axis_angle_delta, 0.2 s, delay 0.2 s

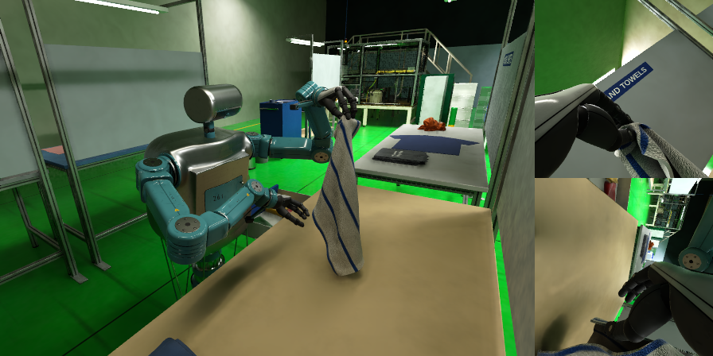R 431 82 954, 75 26 -61, -32 95 0, 46, tips 15 16 124, 21 77 125, 4 78 125. L 558 116 1311, 67 -31 -67, -61 28 -74, 0, tips 15 -39 124, 22 -53 127, 5 -54 124. Base. Camera 876 -701 1435, -57 75 -34, 80 59 -3

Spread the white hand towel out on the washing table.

right position: 0.9 0.2 -1.2; rotation: 0.39 -0.88 0.28 4.8; gripper: 4.1; thumb: 0.0 0.2 0.1; index: 0.0 -0.2 0.0; middle: 0.0 -0.3 0.1
left position: 0.0 0.0 0.0; thumb: 0.5 -3.7 -2.0; index: -0.4 2.9 -1.5; middle: 0.0 1.0 -0.5
base: 0.0 0.0 0.0
